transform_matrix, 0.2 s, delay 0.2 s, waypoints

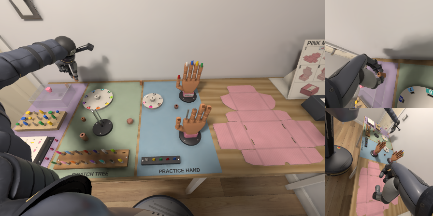R 441 -409 277, 0 0 -100, 8 100 0, 14, tips 17 26 106, 17 67 108, 6 43 74, -10 40 66, -21 39 60. L 537 666 102, -14 7 -99, -45 -89 0, 11, tips 15 -33 124, 24 -59 125, 6 -60 125, -10 -41 59, -21 -40 54. Base. Head 19 50. Camera 123 25 551, 61 21 -77, 32 -95 0
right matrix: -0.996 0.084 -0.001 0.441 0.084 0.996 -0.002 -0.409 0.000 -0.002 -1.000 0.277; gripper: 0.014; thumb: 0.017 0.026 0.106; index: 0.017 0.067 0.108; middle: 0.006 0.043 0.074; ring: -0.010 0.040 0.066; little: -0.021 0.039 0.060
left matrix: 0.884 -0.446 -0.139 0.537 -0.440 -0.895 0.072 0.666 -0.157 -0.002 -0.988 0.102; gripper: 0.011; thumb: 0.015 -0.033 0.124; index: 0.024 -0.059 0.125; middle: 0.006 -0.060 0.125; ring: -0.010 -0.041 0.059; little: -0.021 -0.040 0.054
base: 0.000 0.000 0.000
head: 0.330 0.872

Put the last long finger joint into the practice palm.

right matrix: -0.996 0.084 0.000 0.440 0.084 0.996 -0.002 -0.410 0.000 -0.002 -1.000 0.276; thumb: 0.016 0.027 0.106; middle: 0.006 0.044 0.073
left matrix: 0.783 -0.609 -0.128 0.510 -0.601 -0.793 0.099 0.500 -0.162 -0.001 -0.987 0.141; gripper: 0.000; thumb: 0.015 -0.038 0.123; index: 0.023 -0.056 0.124; middle: 0.006 -0.057 0.124; ring: -0.010 -0.042 0.058
base: 0.000 0.000 0.001
head: 0.329 0.873
